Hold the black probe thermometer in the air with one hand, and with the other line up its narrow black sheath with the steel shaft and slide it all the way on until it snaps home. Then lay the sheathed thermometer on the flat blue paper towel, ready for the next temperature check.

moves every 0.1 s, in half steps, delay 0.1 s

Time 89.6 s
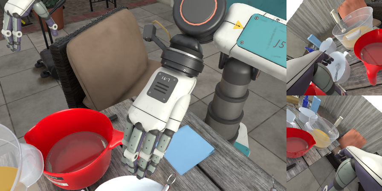C540 R430563389500600500439500421093t515490622i521603619m504605623r487605619l472601598e474506485 L505576315500600500561500579093t515510622i521397619m504395623r487394619l472398598e593543296

hold
R502500500500498500500t500504500i500497501m500496500r500496500l500498501 L501500506500504500500t500496500i500503501m500504500r500504500l500502501
R506504499500496500500t500507500i500494502m500493500r500493500l500495503 L501504512500510500500t500493500i500506502m500507500r500507500l500505503
R512510497500492500500t500510500i500491503m500490500r500490500l500493504 L502508524500518500500t500490500i500509503m500510500r500510500l500507504
R518514494500486500500t500510500i500490503m500489500r500490500l500494503 L501512538500528500500t500489500i500510503m500511500r500510500l500506503
R524520494500480502500t500511500i500489502m500489500r500490500l501493503 L500514546500534500500t500489500i500511502m500511500r500511500l501507503
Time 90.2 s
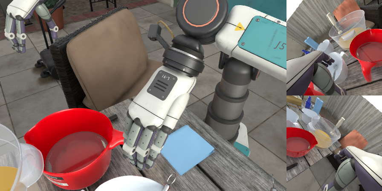C540 R433566388500600500446500416076t515502622i521593622m504593623r488593620l472594602e473507486 L505578321500600500574500567076t515498622i521407622m504407623r488407620l472406602e594545296

R525524492500476502500t500511500i500489501m500489500r500489500l501492503 L502516548500536500500t500489500i500511501m500511500r500511500l501508503
R527524492500476500500t500510500i500489501m500489500r500489500l501491503 L502518550500536500500t500490500i500511501m500511500r500511500l500509503
R529526491500476500500t500507500i500490500m500489500r500489500l500491503 L500516550500536500500t500493500i500506500m500511500r500511500l500510503
R529526491500474502500t500506500i500489500m500489500r500490500l500490502 L500514548502536500500t500494500i500505500m500505500r500504500l500509502
R529526491498474500500t500505500i500491500m500495500r500495500l500490502 L500516548502538500500t500495500m500504500r500504500l500502501e504504500
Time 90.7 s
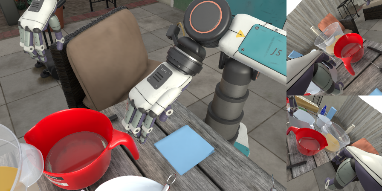C540 R440572386498600500466500406048t515514622i521577623m504577623r488578620l472581606e473511486 L505583334500600500591500541050t515486622i521420623m504421623r488421620l472419607e595548297

R529526491498476500500t500506500i500496500m500495500r500495500l500497501 L502518548500538500500t500499500i499500500m500501500l500502500e502504500
R529526491500476502500t500507500i500498500m500497500r500496500l500498500 L502516550500536502500t500492498i500508499m500506499l500501500e500508502
R529526491500476502500t500501499i500496499l500497500 L500516550502536502500t500503500i500502500m500501500l501500500
R529526491500476500500t501518495i499487498m500492498 L500518548502536500500t499500500i500502500l500501500
R527530492500476500500t500501500i499500500m500499500 L500520546500536500500t500494499i500504500m500501500
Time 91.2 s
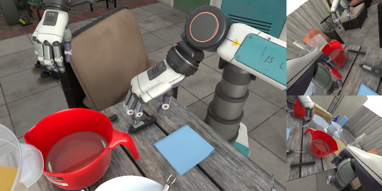C540 R448580383497600499489499401031t515523621i521568622m504571623r488572620l472574607e471517485 L505588347500600500600500506044t515483622i521424623m504424623r488423620l473420607e594550297

R527534492500474500500t500504500i500501500m500499500 L500524544500536500500t502477494i500513498m500506498
R529538491500474500500t499495502i501507501m500503501 L501528538500536500500t500499500i500499500m500499500l500499500
R529542491500476502500 L501532536500536500500t500507502l500500501
R529546491500476502500 L499534536500536500500i500492501
R527546492500476500500 L499536534502538500500
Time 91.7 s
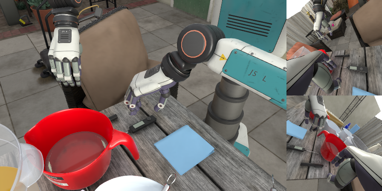C540 R457592381497600499516499401032t515524622i521571623m504571623r488572620l472574607e469528483 L505597359500600500595500468041t515480622i521424623m504424623r488423620l472421607e592553299

R527546492500476500500t500499500 L499536532502538500500t500502500
R529546491500474502500 L501536534500536500500
R529546491500474502500 L501534534500536500500e483504508
R529546491500476500500 L501534530500536500500e481502508
R527546492500476500500 L500534526500536500500
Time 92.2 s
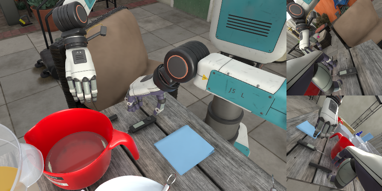C540 R465606378497600498539499408033t515524622i521572623m504571623r488572620l472574607e468543479 L505607368500600500577500436042t515481622i521424623m504423623r488423620l472422607e588556301

R527546492500476502500 L502534528500536500500
R527542492500478502500 L502534528500536500500
R524536494500480500500 L502532528500536500500
R518528494500484500500 L502526524500528500500
R512518497500490500500 L501518516500520500500
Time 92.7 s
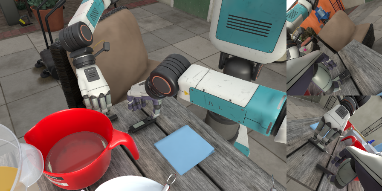C540 R471616376496600497555500416033t515524622i521572623m504571623r488572620l472574607e469555475 L505616375500600500556500417042t515481622i521424623m504423623r488423620l472422607e582559306

R506508499 L503510508500512500500
hold
hold
R500500500 L500500500
R498508498 L498508498
R496518496 L496516496500502500500
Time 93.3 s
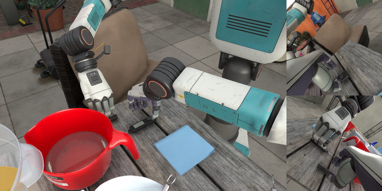C540 R471618376496600497556500417033t515524622i521572623m504571623r488572620l472574607e469557474 L505618376500600500551500414042t515481622i521424623m504423623r488423620l472422607e581560307

R494526495500498502500 L496526496
R492530495 L496532498
R494530497 L498532498
R496526498 L498526498
R498520498 L498518500
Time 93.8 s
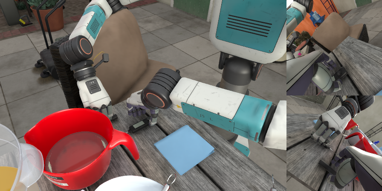C540 R469626375496600497557500418033t515524622i521572623m504571623r488572620l472574607e470562472 L504626375501600500550500414042t515481622i521424623m504423623r488423620l472422607e581564309

R498512498 L500512500
R500506498 L500506498
R500502500
hold
Lt499501500
Rt500501500i500498500m500498500r500497500l500495500 Lt499499500i500502500m500502500r500502500l500502500
Rt500505500i500494500m500494500r500494500l500491500 Lt499495500i500505500m500505500r500506500l500505501
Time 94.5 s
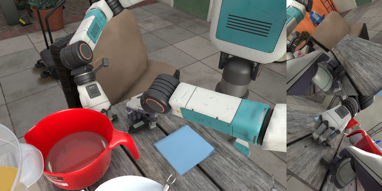C540 R469627374495600498557501418033t515523622i521572623m504571623r488572620l472573607e471563471 L504627375500600500550500414042t515481622i521424623m504423623r488423620l472422607e581565309

Rt500508500i500491500m500491500r500491500 Lt500492500i500509500m500508500r500509500l500508501
Rt500511500i500490499m500490500r500489500l500494500 Lt500489500i500510500m500511500r500511500l500510500
Rt500512500i500494499m500494500r500494500 Lt500489500i500511499m500511500r500511500l500511500
Rt500507500i500496499m500495500r500495500l500497500 Lt500489500i500506499r500506500l500509500
Rt500502500l501497500 Lt500500499i500501500m500505500r500505500l501503500
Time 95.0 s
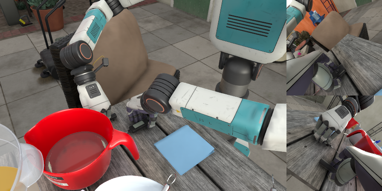C540 R469627375495600498557501418014t516532623i521561622m504560623r488560620l472563607e470563471 L504627375500600500550499414023t515474623i521436623m504437623r488437620l472436608e580565309

Rt500509497i499500500m500497499r500497500l501496500 Lt501490496i500505499m500502499r500504500l501503500
Rt503527488i499490497m500493496l500496500 Lt503472488i499515496m500507497
Rt505541476i499481493m501488494r500498499 Lt505457478i499524492m500511495r501507497
Rt506542473i499475490m501486493r501492497 Lt506455474i499526490m500512494r501507497
Rt505540474i499474490m501484493r501491496 L500502500500500500500t506455474i499528490m501514494r501509497l500501500
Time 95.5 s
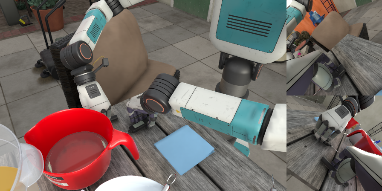C540 R469627374495600497557501418009t517536621i521561622m504559623r488557620l472558607e471563471 L504627375500600500550500413020t516471621i521436623m504438623r488439620l473439608e581565309

Ri498473489r501492497 Lr500508497
Rt503538475r501494498 Ll500501500
Rt502535478i500474490m501486493r500497499 L502502500t505457475
Rt500532482i499478493m501487494 Lt504458476i498526490m500513494
Rt499529484m501488494 Lt504459478i498525491m500512495r501507498
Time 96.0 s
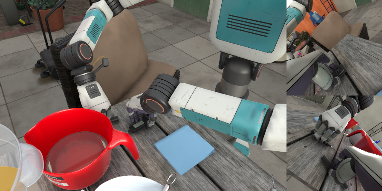C540 R469627374495600497557500418008t518537621i520562623m504559623r488555619l472558607e471563471 L504627375500600500550500413019t516472622i522437623m505438623r487440620l473440608e581565309

Rt499527486i500478493m500489495 Lt503461479i497525491
Rt498525488i497486495m500491495r501498499 Li493523492m500511495e500494498
R500496504t497521491i497490497m500493497r500499500 L506498503t502461481i490518494m500509496
R501488508t497517493i498492498m501495498 L511492511t501469487i493514495m500507497r501507498
R497476514i499490498r500499500 L518482523t502466485i500521494m501509496r501507498
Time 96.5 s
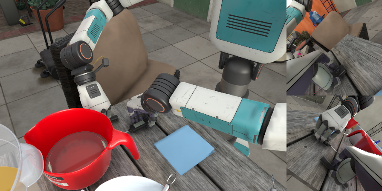C540 R469627375496600497557500418010t516535621i521561622m504559623r487556619l472558607e470562472 L505627375500600500550500413020t517472622i520436623m503438623r487440620l473440608e581564309

R490466521t498520491i500487496m500492496r501497499 L525470532t502463482i500523492m501511495
R476458522500504500500t499524490i500486496m500491496r501496499 L523460536502506502500t502462480i500525491r501508497
R463448517502508500500t500526488i500485495m500490495 L519454536506512501500
R459438508504514500500t501530485i499482494m501489495r500495498 L515450533510520503500t502461480
R453428496504518502500t501529486i499483494r500497498 L512446527514528505500t503457477
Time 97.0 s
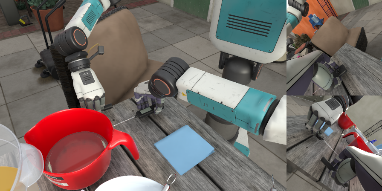C540 R463615380495600498553501415010t516535622i522560622m503559623r488556620l472558607e468552476 L510617384499600503544503410020t516475622i530442622m504439622r488439620l473440608e580562308

R453426490504518502500t501530485 L508442521514530505500t503462483i490515495m501507498r501508497
R453426486504520502500i498483494r501496498 L501438514512530505500t502469489i490511497m501504499r501507497
R454428480504520502500t501532483i498482494 L490430495510524505500t503469488e486476497
R455430472504518502500t501533482i499481493m501488494 L478422476508518503500t504462482i497521493m500510496r500507497e486468495
R463440463504514502500t501532483i500479493 L470420460506512501500t503463483i499519494m500509496r500505498e486468495
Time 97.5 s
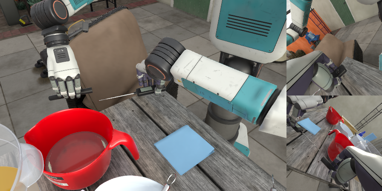C540 R449595376494600503537505407009t516535621i519561622m504559623r488556619l472558607e465550471 L510599387496599515520515403020t516473622i520438623m505438623r488440619l473440608e577556307

R470450458502512502500t501531484i500480493r500497499 L468426455506508499500i500520494e488468495
R483464461502508502500t500530485m500489495 L475446464504506500500t503462482i500522493m501510496
R493478468500504502500t500528486i501483494m500490495r500498499 L484464477502504502500
R500488478t500527487 L493484491500502500500
R501494486 L500496496
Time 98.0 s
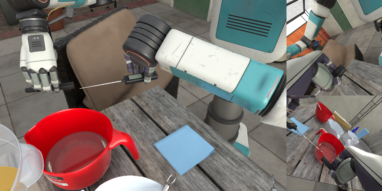C540 R444584366494600506529507404009t516535621i519560622m503558623r487556619l472558607e462554459 L503584378497598519513520403019t517472622i519437623m504438623r487441619l473440608e575551307

R501498494500500500500t500529486i501482494 L502500500t502463482
Rt500530485i501481494m501489495
Rt500531484i501480493
Lt501464482
Rt500527487i500483494m502489495 Ll500498500
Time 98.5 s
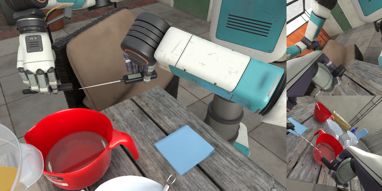C540 R444584365494600506529507404009t515535621i521560622m503559623r487556619l472558607e462554458 L503584378497598519513519403019t517472622i518437623m504438623r487441619l473440608e575551307

Rt500524489i499485495m502490495r501497499
Rt500523490i498486496
Rt501528487i498484495m500489495
Rt501530485i499483494
Rt501527487i499486495
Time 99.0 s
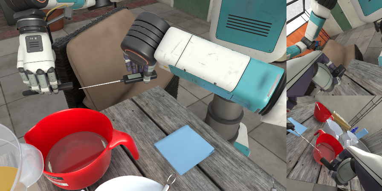C540 R444584365493600506529507404010t514534622i521559622m503559623r488557619l472558607e462554458 L503584378497598519513519403020t517472622i518437623m504438623r487441619l473439608e575551307

Rt500524489i499487496m501491496r500497499
Rt500522490i499488496
Rt501529486i500483494m501489495
hold
Rt502531484i499482493m501488494r501496499
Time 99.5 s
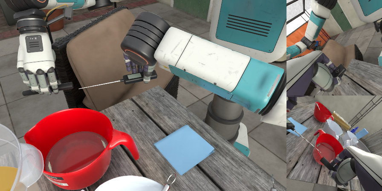C540 R444584365493600506529507404010t514534622i522559622m503559623r487557619l472558607e462554458 L503584378497598519513519403020t517472622i518437623m504438623r487441619l473439608e575551307

Rt502532483
hold
Rt503533483m501487494r501495498l500501500
hold
hold
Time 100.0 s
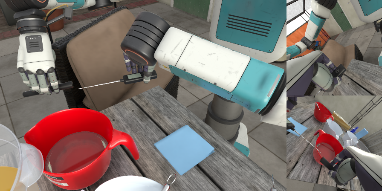C540 R444584365493600506529507404010t515534622i523559622m503559623r488557619l472559607e462554458 L503584378497598519513519403020t517472622i518437623m504438623r487441619l473439608e575551307

hold
hold
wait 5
R504498496500498502500
R507500491498496504500
R511500485497494506500
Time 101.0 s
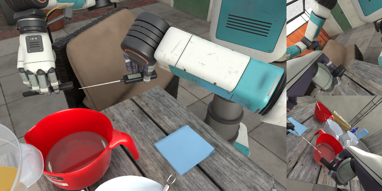C540 R444584363492600505530507405010t515534622i523559622m503559623r488557619l472559607e462555458 L503584378497598519513519403020t517472622i518437623m504438623r487441619l473439608e575551307

R513500483497492508500
R511498485499494508500
R509500489499496506500
hold
R502498498
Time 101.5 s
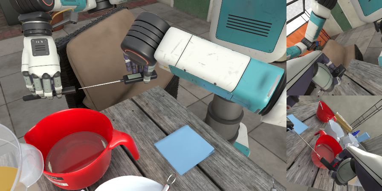C540 R447584360486599503534507406010t515534622i523559622m503559623r488557619l472559607e462556456 L503584378497598519513519403020t517472622i518437623m504438623r487441619l473439608e575551307

hold
hold
R506500503500498500500
R512500505
R521498506
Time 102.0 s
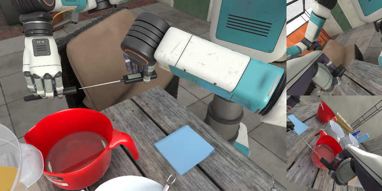C540 R448584360486599503535507407010t515534622i523559622m503559623r488557619l472559607e462556456 L503584378497598519513519403020t517472622i518437623m504438623r487441619l473439608e575551307

R529498508
R545498514
R560498521
R570500524
R572500524
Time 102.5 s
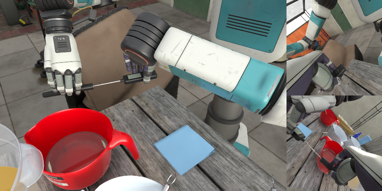C540 R464584365486599502535507407010t515534622i523559622m503559623r488557619l472559607e463553463 L503584378497598519513519403020t517472622i518437623m504438623r487441619l473439608e575551307

R562498519
R547498514
R525500508
R508500503
R502498502502500498500
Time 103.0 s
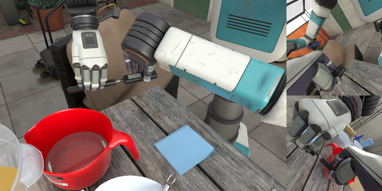C540 R472584368486599502535507407010t515534622i523559622m503559623r488557619l472559607e464551468 L503584378497598519513519403020t517472622i518437623m504438623r487441619l473439608e575551307

R500498500 L500498500
hold
hold
R504498502
R510500501
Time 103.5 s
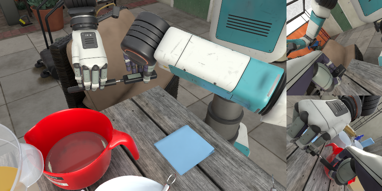C540 R473584368487599503535508407010t515534622i523559622m503559623r488557619l472559607e464551467 L503584378497598519513519403020t517472622i518437623m504438623r487441619l473439608e575551307

R514500503
R516500505
R517498507
R521498508
R523500508
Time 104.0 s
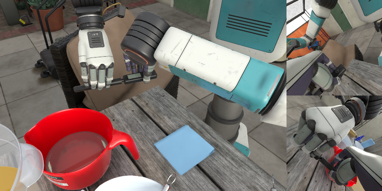C540 R477584369487599503535508407010t515534622i523559622m503559623r488557619l472559607e464551468 L503584378497598519513519403019t517472622i518437623m504438623r487441619l473439608e575551307

R523500508
R525500508
R527500508
hold
hold
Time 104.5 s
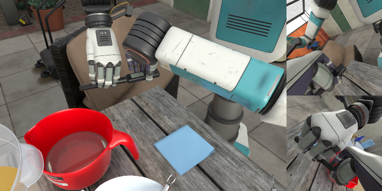C540 R480584370485599503534508406010t512534622i523559622m503559623r488557619l472559607e465550470 L505584379498598519512519403019t519471621i519435623m505438623r488441619l473439608e575551307

hold
R508500503
R502500500
R496500498
R490500497
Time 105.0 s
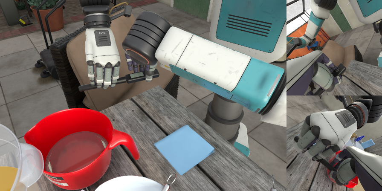C540 R478584370486599503535508406010t513534622i523559622m503559623r488557619l472559607e465550469 L504584378498598519512519403019t518471622i518436623m505438623r488441619l473439608e575551307

R490500497
R490500497
R492498497
hold
hold
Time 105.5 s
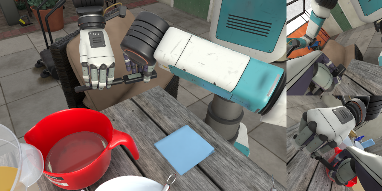C540 R476584369487599503535508407010t514534622i523559622m503559623r488557619l472559607e464551468 L503584378497598519513519403019t518471622i518436623m504438623r488441619l473439608e575551307

hold
R494500499
R488500497
R486498497
R488498497
R492498497
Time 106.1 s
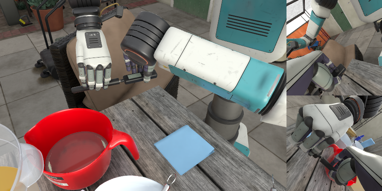C540 R474584368487599503535508407010t514534622i523559622m503559623r488557619l472559607e464551467 L503584378497598519513519403019t518471622i518436623m504438623r487441619l473439608e575551307

hold
hold
hold
hold
R506500501
R510500501
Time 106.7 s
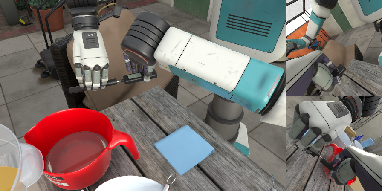C540 R473584368487599503535508407010t514534622i523559622m503559623r488557619l472559607e464552467 L503584378497598519513519403019t518471622i518436623m504438623r488441619l473439608e575551307

R512500503
R514500505
R516500505
R521500506
R523500508
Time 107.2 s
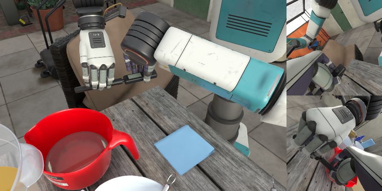C540 R478584369486599503535508407010t514534622i523559622m503559623r488557619l472559607e464551468 L503584378498598519513519403019t518471622i518436623m504438623r488441619l473439608e575551307

R523498508
R525498508
R525500508
hold
R516502505
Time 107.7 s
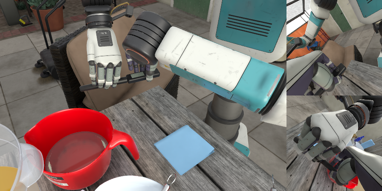C540 R480584370485599503534508406010t512534622i523559622m503559623r488558619l472559607e465550469 L505584379498598519512519403019t520470621i518435623m505438623r488441619l473439608e575551307

hold
hold
R510500503
R504500502
R498500500
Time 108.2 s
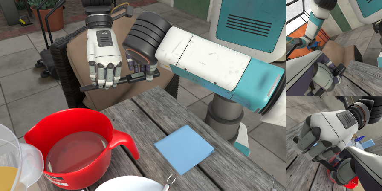C540 R480584370486599503534508406010t512535622i523559622m503559623r488558620l472559607e465550469 L504584379498598519512519403019t520470621i518435623m505438623r488441619l473439608e575551307

R492500499
R492498497
R492498497
hold
hold
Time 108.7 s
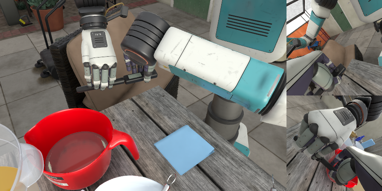C540 R477584369487599503535508407010t514534622i523559622m503559623r488557619l472559607e464551468 L503584378497598519513519403019t518470621i518435623m504438623r488441619l473439608e575551307

hold
hold
R498500500
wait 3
R492498497
R479498494
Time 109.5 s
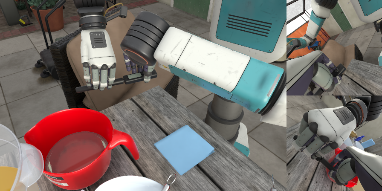C540 R475584368487599503535508407010t514534622i523559622m503559623r488557619l472559607e464551468 L503584378497598519513519403019t518471621i518435623m504438623r487441619l473439608e575551307

R461498487
R444498483
R432498478
R428498476
R428498476
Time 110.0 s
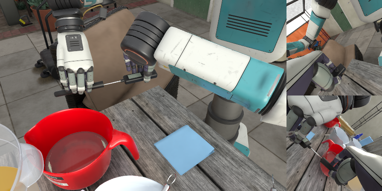C540 R460584363487599503535508407010t514534622i523559622m503559623r488557619l472559607e463555461 L503584378497598519513519403019t518471621i518435623m504438623r487441619l473439608e575551307

R430498478498500502500
R442498483
R461498489
R482498496
hold
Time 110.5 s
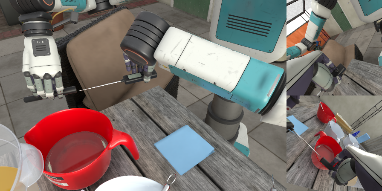C540 R447584359487599503535507407010t514534622i523559622m503559623r488557619l472559607e462557455 L503584378497598519513519403019t518471621i518435623m504438623r487441619l473439608e575551307

hold
hold
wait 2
R502502496
R503504494502498498500
R507504493502496498500
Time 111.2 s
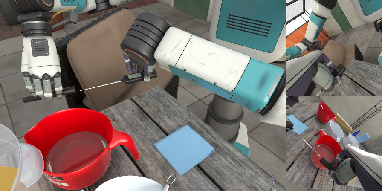C540 R447585359486599503535507407010t514534622i523559622m503559623r488557619l472559607e462557454 L503584378497598519513519403019t518471621i518435623m504438623r487441619l473439608e575551307

R510504495500496498500
R512502499
R516500505
R525498508
R533498513
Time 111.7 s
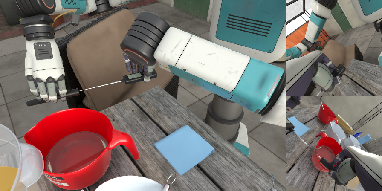C540 R451585359488599503537507407010t514534622i523559622m503559623r488557619l472559607e462557455 L503584378497598519513519403019t518471621i518435623m504438623r487441619l473439608e575551307

R548498518
R560498523
R568498524
R566498524
R554498519
